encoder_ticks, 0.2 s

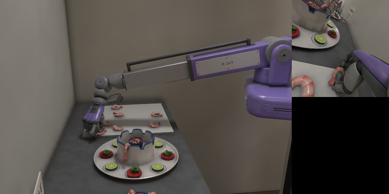R joints -13 79 260 38 -72 -85, 748 272 7, 0 0 -100, 5 100 0, 10, tips 17 28 104, 18 68 105, 7 36 86, -9 32 78, -18 32 70. Torso joints 703. Base. Camera 244 1231 532, 27 -91 -31, -96 -28 -1
1904,2943,260,2477,1230,1086,10,17,28,104,18,68,105,7,36,86,-9,32,78,-18,32,70,703,0,0,2048

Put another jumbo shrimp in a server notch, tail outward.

1904,2943,260,2477,1231,1085,7,17,31,105,18,65,105,7,36,87,-9,31,78,-18,32,70,703,0,0,2048
